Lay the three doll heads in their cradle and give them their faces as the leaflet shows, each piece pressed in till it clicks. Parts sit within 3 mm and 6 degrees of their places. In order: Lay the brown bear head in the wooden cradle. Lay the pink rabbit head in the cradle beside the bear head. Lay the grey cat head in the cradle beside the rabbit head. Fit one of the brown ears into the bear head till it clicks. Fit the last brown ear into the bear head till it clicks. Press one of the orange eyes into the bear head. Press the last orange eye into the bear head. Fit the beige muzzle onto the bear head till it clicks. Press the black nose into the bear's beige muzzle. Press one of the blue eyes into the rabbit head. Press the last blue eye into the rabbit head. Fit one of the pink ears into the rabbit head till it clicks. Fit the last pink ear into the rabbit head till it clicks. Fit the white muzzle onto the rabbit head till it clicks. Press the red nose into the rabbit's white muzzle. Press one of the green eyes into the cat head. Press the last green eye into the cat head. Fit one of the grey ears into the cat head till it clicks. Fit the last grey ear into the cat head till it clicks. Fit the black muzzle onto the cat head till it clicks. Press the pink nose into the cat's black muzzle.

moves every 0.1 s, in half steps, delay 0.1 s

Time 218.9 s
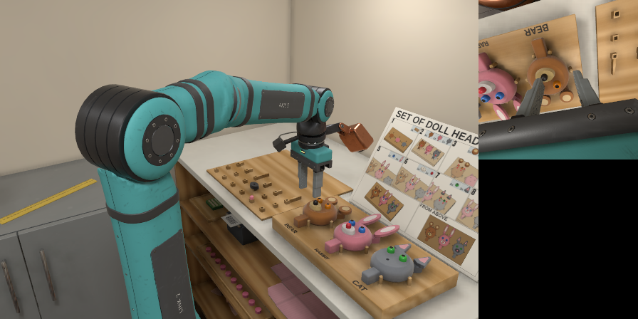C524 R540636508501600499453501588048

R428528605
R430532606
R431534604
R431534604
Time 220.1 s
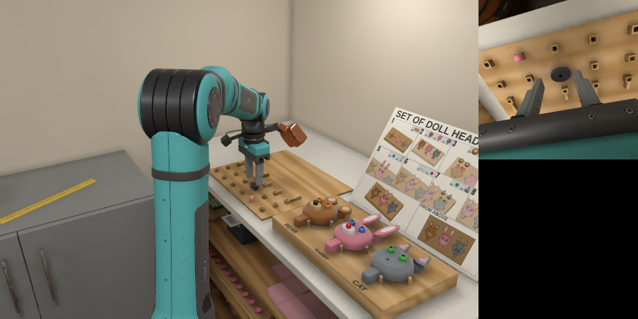C524 R509653555500600499453501588048

hold
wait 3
R501496498
hold
hold
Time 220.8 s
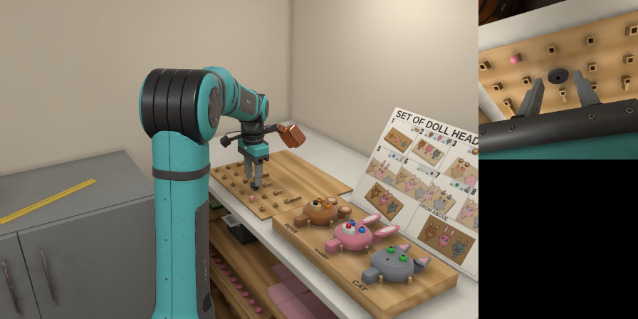C524 R509654555500600500453500588048

hold
R498506499
R497516497
R498524496
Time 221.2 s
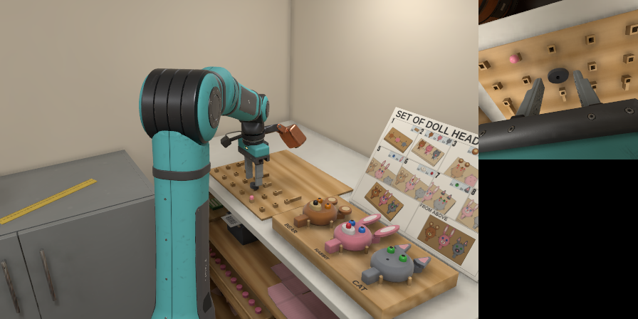C524 R509655555500600500453500588048

R500524497
R500516497
hold
hold
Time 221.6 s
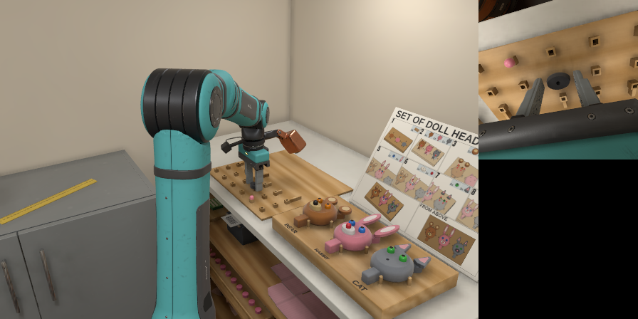C524 R510659555500600500453500588048

hold
R498498499500500500493
hold
R498498499500500500493
hold
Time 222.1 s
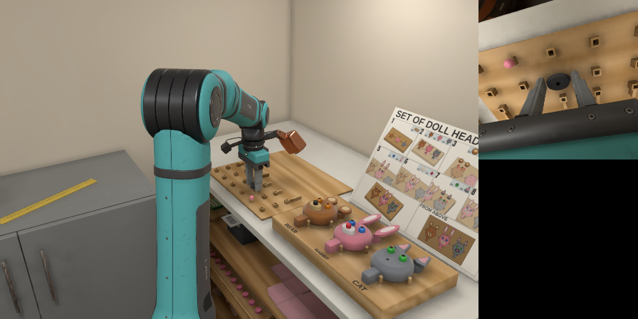C524 R509659555500600500453500588037

R500496497501500498493
hold
hold
R498486499
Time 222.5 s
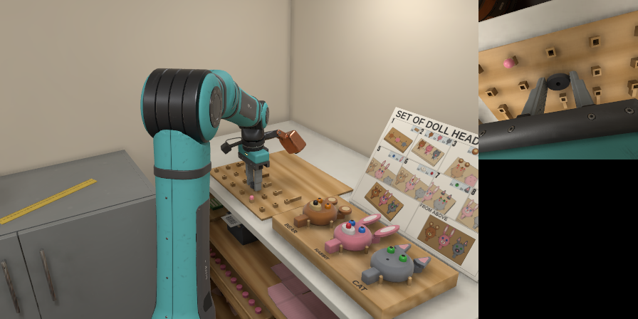C524 R510659555500600500453500588037

R498476499
R498460499
R501452493
R515448471
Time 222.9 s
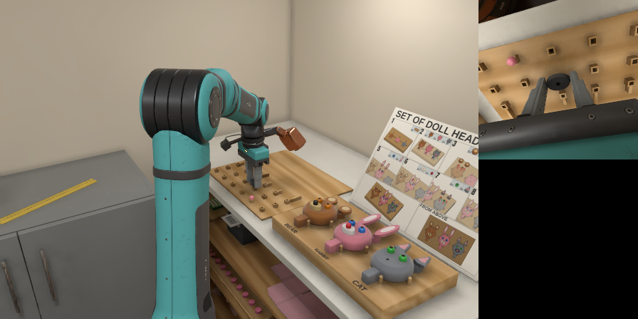C524 R510654555500600500453500588037

R530452444
R549458416
R559462398
R565464387
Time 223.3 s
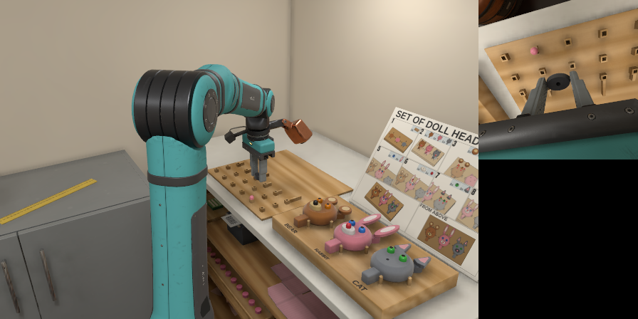C524 R516646545500600501453499588037

R565464385
R565466385
R565466385
R565466385
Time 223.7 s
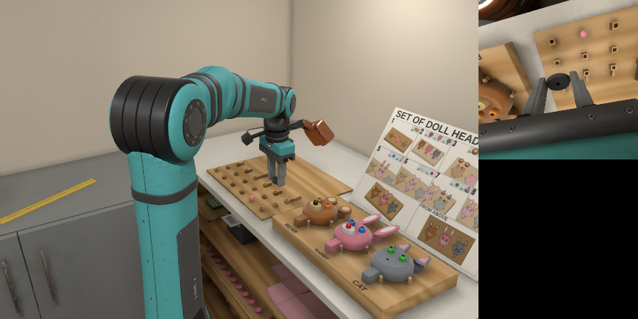C524 R528640525500600501453499588037

R567466383
R567470383
R567472383
R568480382
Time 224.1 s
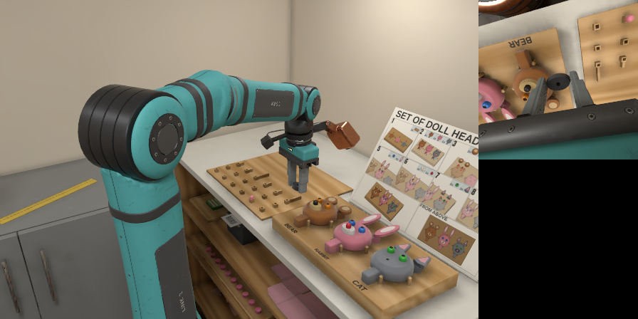C524 R540635504500600501453499589037

R568488382
R568496382
R569498383
R569498380
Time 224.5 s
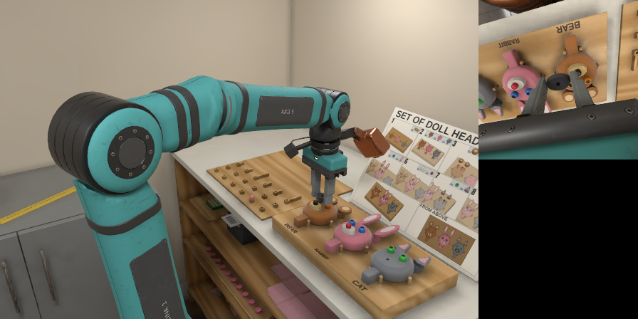C524 R552633483500600501453499589037

R569498380
R569498380
R569498383
R567498386
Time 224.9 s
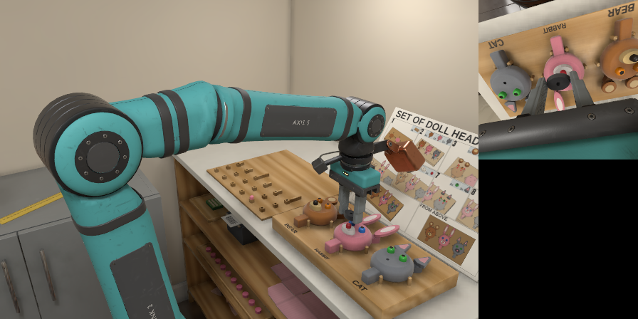C524 R564633462500600501453499589037

R562500392
R548506417
R531512445
R515510473497500500500
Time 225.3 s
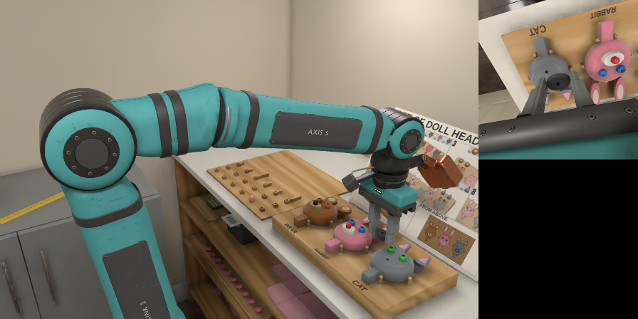C524 R574634444500600501454499589037

hold
hold
hold
hold
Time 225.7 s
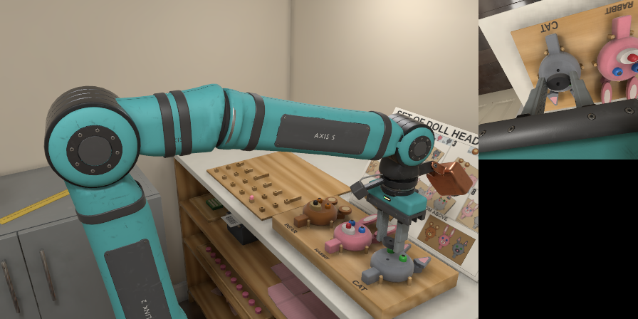C524 R576635442500600500454500589037

hold
hold
R499500502
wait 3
R497506497
R495516496500502500500
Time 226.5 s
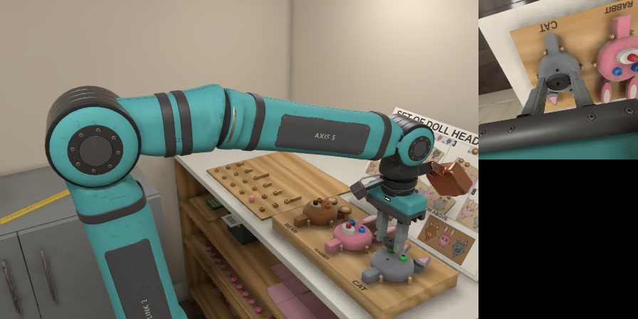C524 R576636442500600500454500589037

R495526496
R497530497
R497528497
R498522499
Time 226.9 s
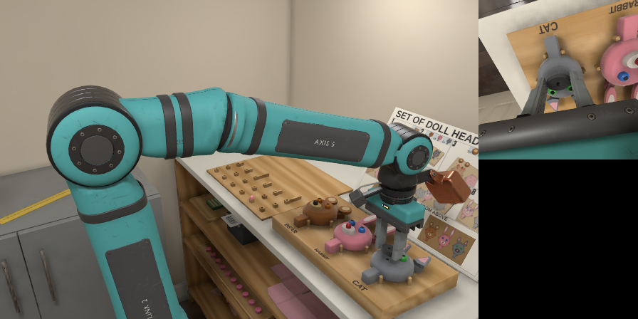C524 R575641442499600500454500589037

R497518500
R497516500
R497510500
hold
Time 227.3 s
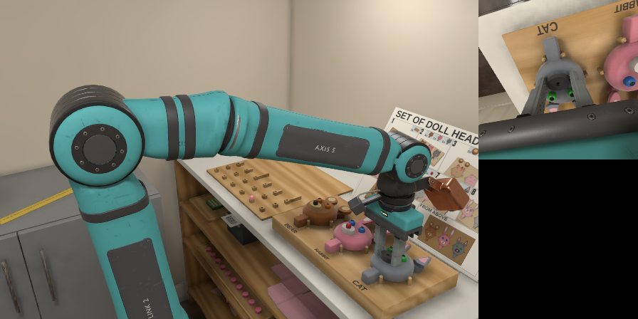C524 R575644442500600500454500589037

R498500499
R498498499
R498496499
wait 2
R500498500500500500510
R500498500500500500506
hold
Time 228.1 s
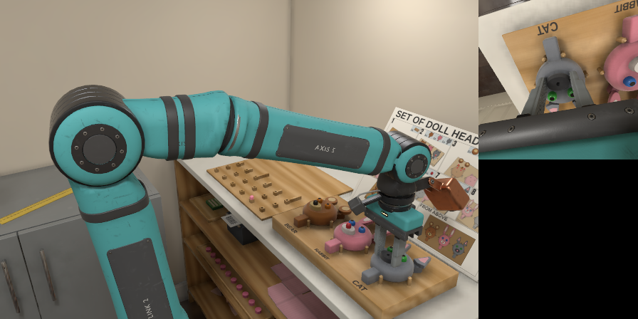C524 R575644442500600500454500589045

hold
R498488499
R498474499
R498468499
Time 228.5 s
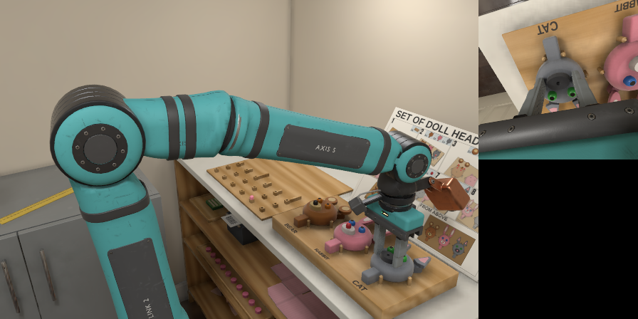C524 R576643442500600500454500589043

R497474500
hold
R500498500
R500504500
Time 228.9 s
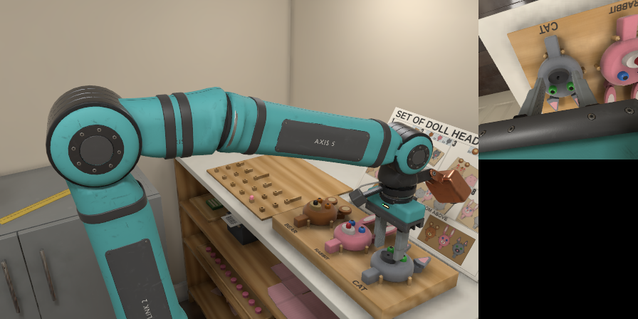C524 R576639442500600500454500589043

R498502499500500500460
R497500500501500498460
R497498500501500498460
R498498499500500500478
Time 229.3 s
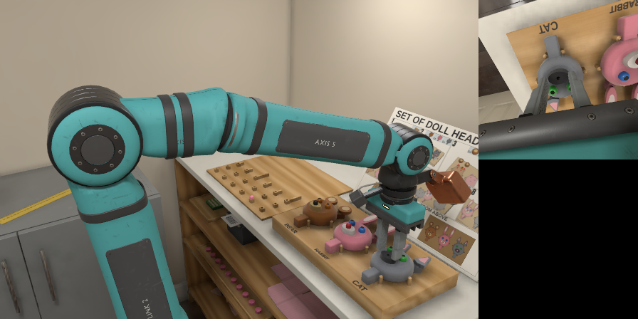C524 R576640442500600500454500589011

hold
hold
R497502500
R497512500
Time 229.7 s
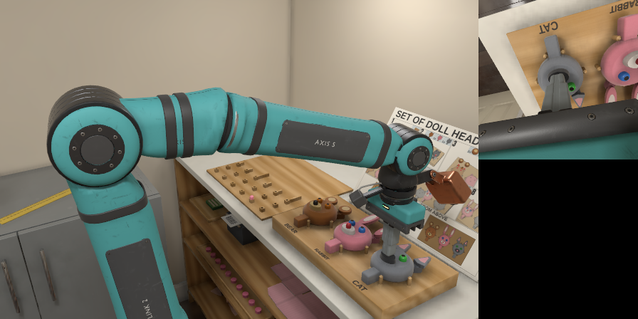C524 R576640442500600500454500589000

R499520502
R500522500
R500518500
hold
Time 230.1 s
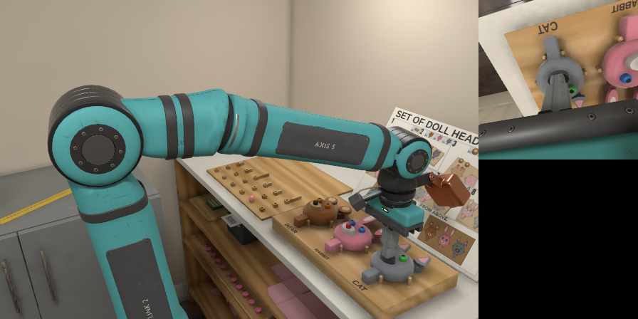C524 R576641442500600500454500589000

hold
R498508499
R498498499
R498482499
R497466503
R479460524
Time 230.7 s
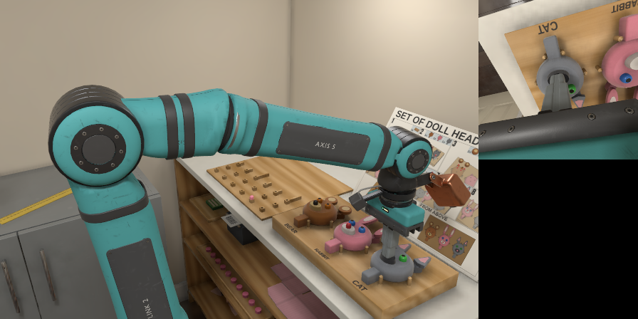C524 R576640442499600500454500589000

R460468550500500497522
R441482578
R428492596500500500500
R423498605
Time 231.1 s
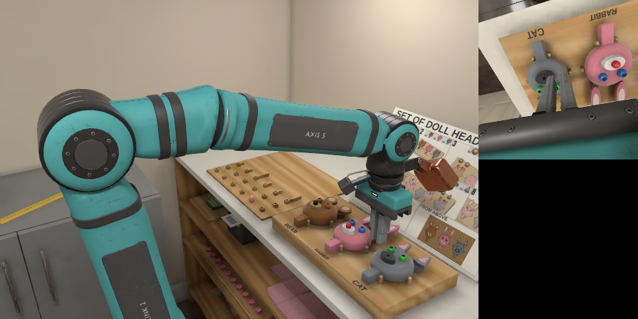C524 R568635452501600500454501589022

R419498607
R417498608
R417498608
R419500609
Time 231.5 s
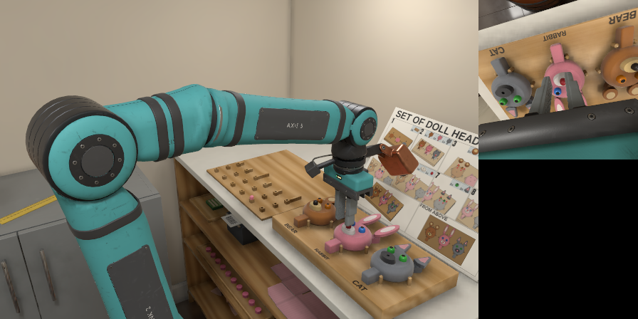C524 R554635471501600499454501589022

R419500609502498501500
R419504609
R417510608
R419520607
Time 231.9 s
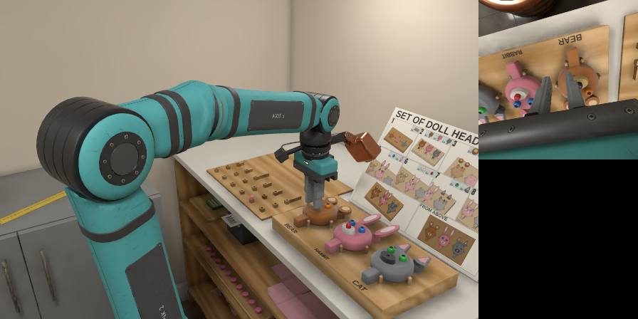C524 R540636491501600499454501589022

R421528606
R423534605
R423536605
R421536604
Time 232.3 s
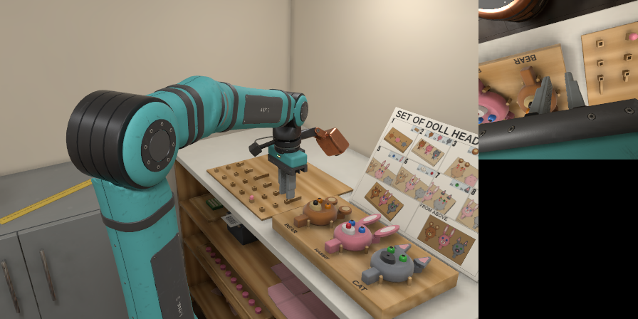C524 R526641510501600499454501589022

R421536604
R424538601
R430536593
R448532569
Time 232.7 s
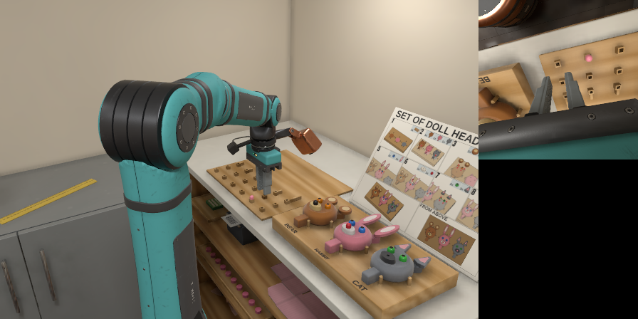C524 R512648529501600499453501589022

R466528545
R483516520
R493506508
hold
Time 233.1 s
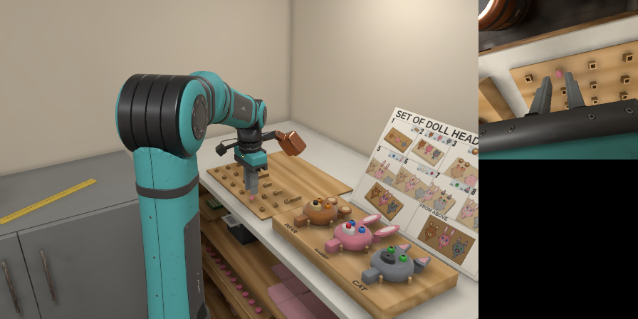C524 R507653537500600499454501589022

hold
hold
R500498497
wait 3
R500508497
R500518497
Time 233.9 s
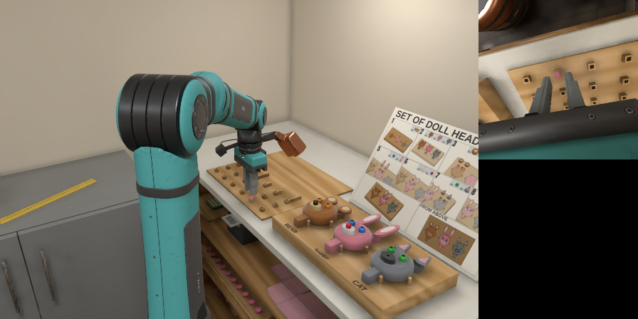C524 R507653537500600500454500589022

R500526497
R500524497500498500500
R500516497
hold
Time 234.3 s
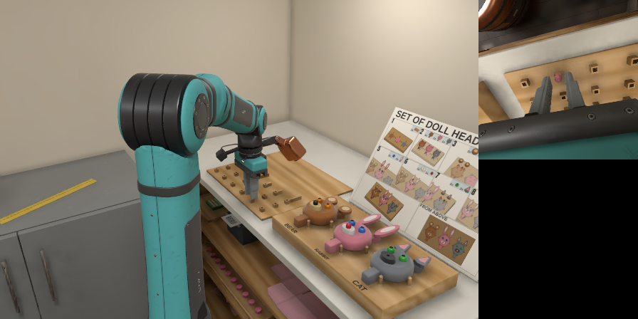C524 R507657537500600500453500588022

hold
hold
R500498497500500500493
hold
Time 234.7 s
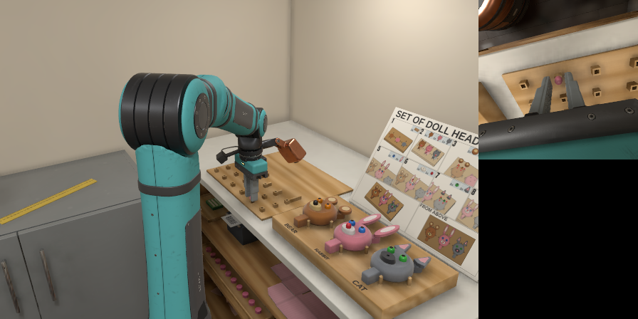C524 R507658537500600500453500588019

R498498499500500500493
R498496499501500498494
R498496499501500498496
hold
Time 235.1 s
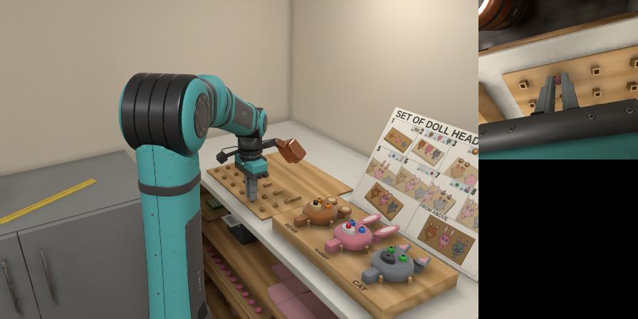C524 R507658537500600500453500588011

R500496497500500500496
R500488497500500500504
R498476499
R497462497
R501452493
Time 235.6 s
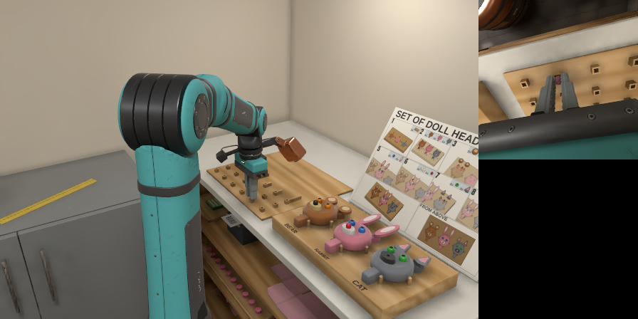C524 R507656537500600500453500588011

R518450473
R536454449
R555460421
R567466404
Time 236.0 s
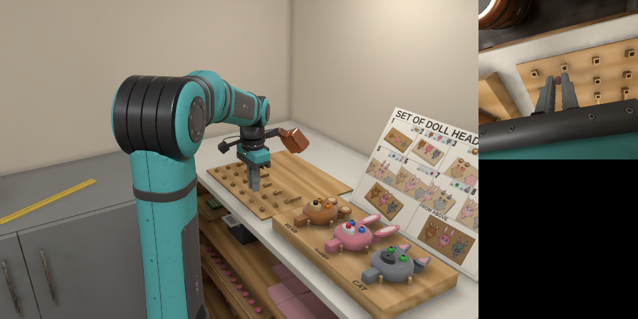C524 R511648531500600500453500588011

R573468394
R574470392
R576470394498502499500
R577472392
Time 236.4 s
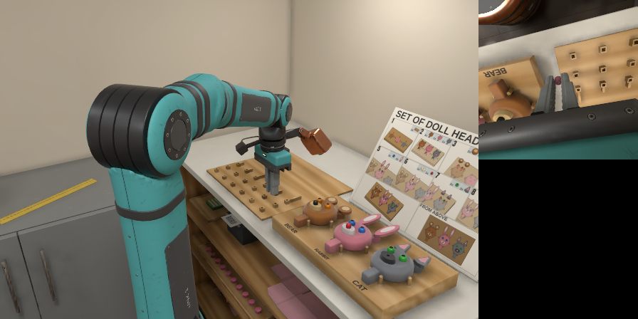C524 R524642513500600501453499588011

R577474392
R576474391
R576476391
R577480389
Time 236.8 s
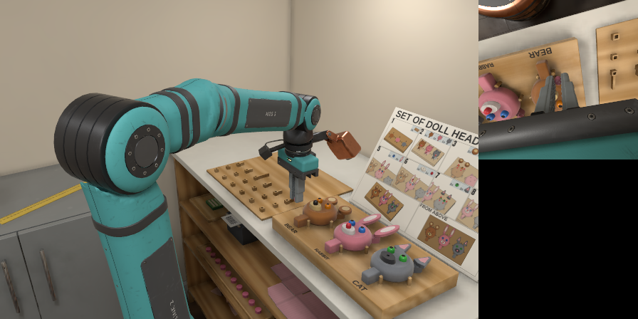C524 R538638494500600501454499589011

R578482391
R578482391
R578484391
R577486389498500499500
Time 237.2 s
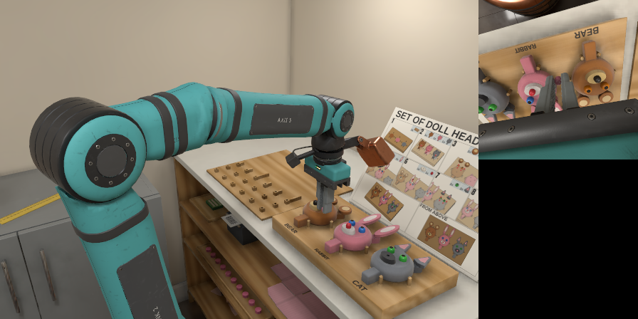C524 R552634474500600501454499589011

R578492391
R577498392
R576502394
R569504401
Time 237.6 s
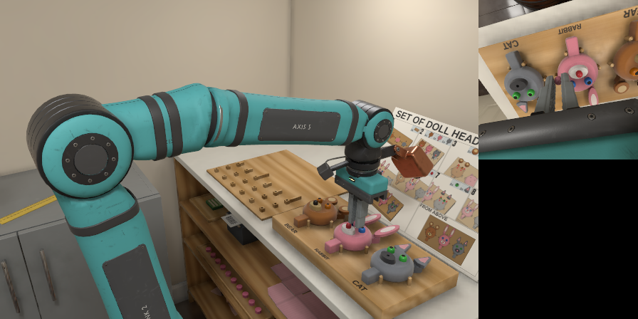C524 R566633455499600501454499589011

R553508424
R535512451
R517510475
hold
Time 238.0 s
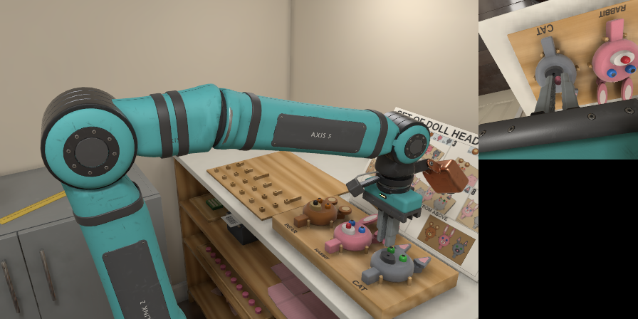C524 R575635442500600500454500589011

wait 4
R499498502
hold
hold
hold
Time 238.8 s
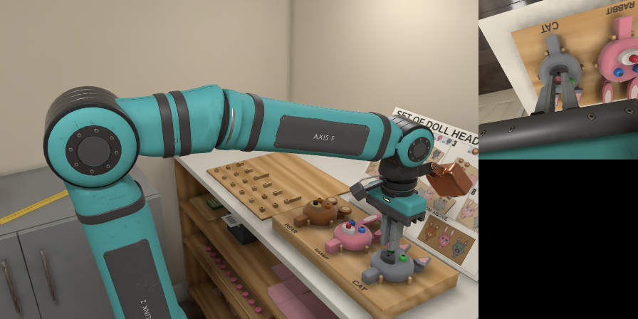C524 R576636442500600500454500589011

R497508500
R497518500500502500500
R497524500
R497522500
R497518500
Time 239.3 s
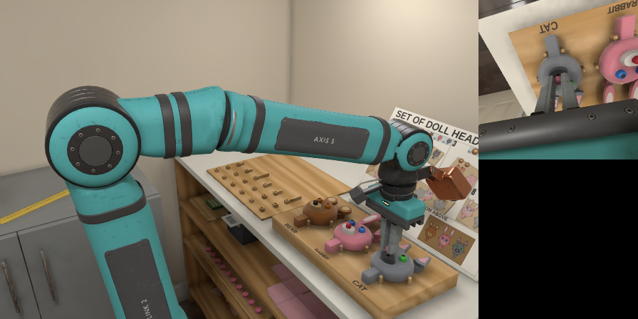C524 R576639442500600500454500589011

R498514499
R498514499
R498514499
R498516499
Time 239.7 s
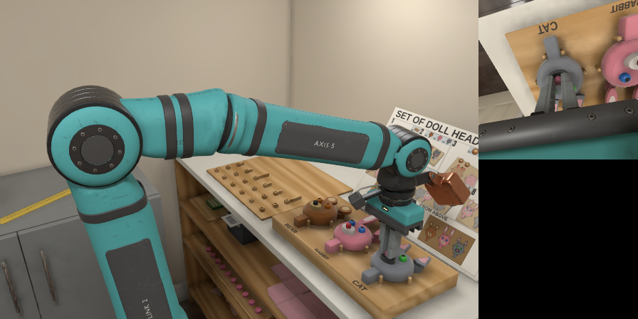C524 R575641442500600500454500589011

R498512499
R498506499
R498498499
hold
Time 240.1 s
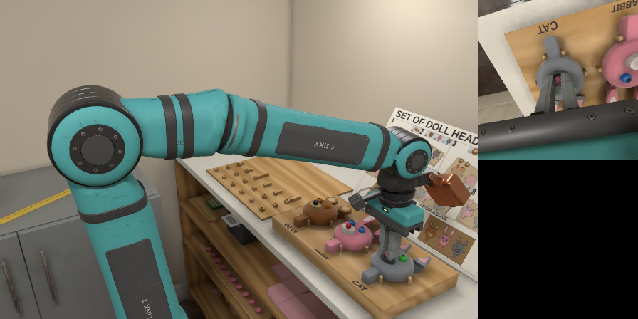C524 R576641442500600500454500589011

hold
hold
R498498499500500500510
R498498499500500500506
hold
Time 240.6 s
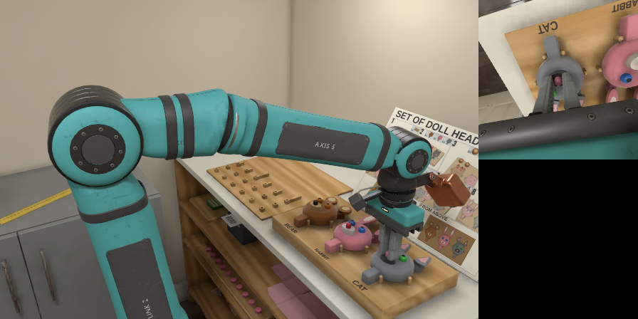C524 R576641442500600500454500589020

hold
R497492500
R497484500
R497472500
R500464500
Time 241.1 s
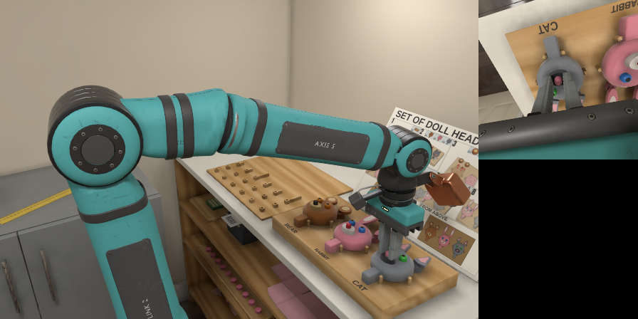C524 R575640442500600500454500589017

R491452498
R477440496
R463424497500498500540
R456412496500498500540
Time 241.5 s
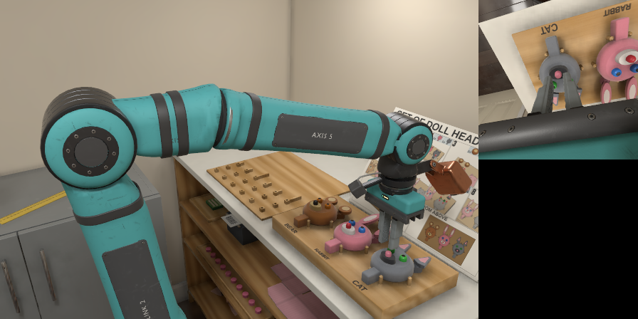C524 R573631442500600500454500589021

R461416496500498500540
R477432496500498500540
R490456499500500500540
R497478500500500500540
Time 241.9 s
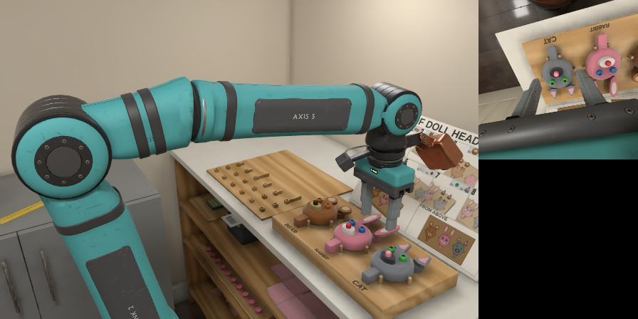C524 R568617441500600500453500588057

R498492499500500500540
R498498499
hold
hold
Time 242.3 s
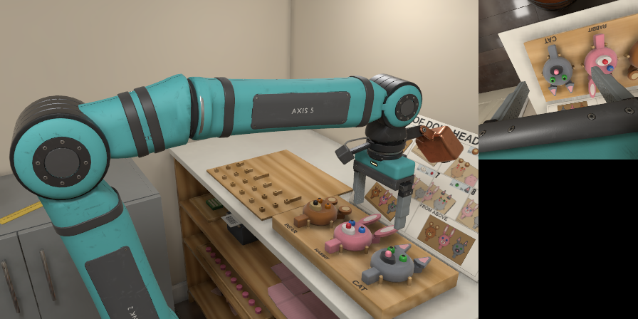C524 R568616441500600500453500588100

hold
hold
hold
hold
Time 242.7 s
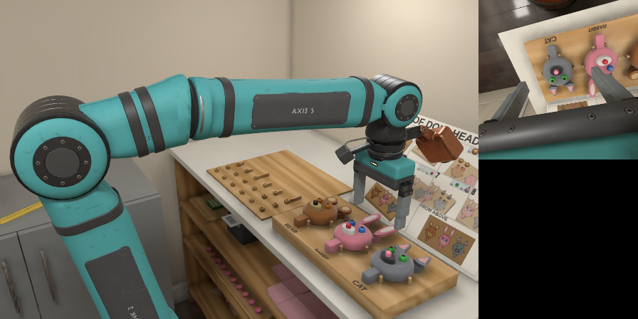C524 R568616441500600500453500588100

hold
hold
hold
hold
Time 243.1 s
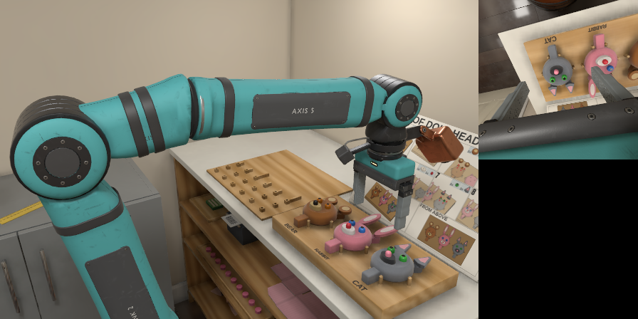C524 R568616441500600500453500588100

done
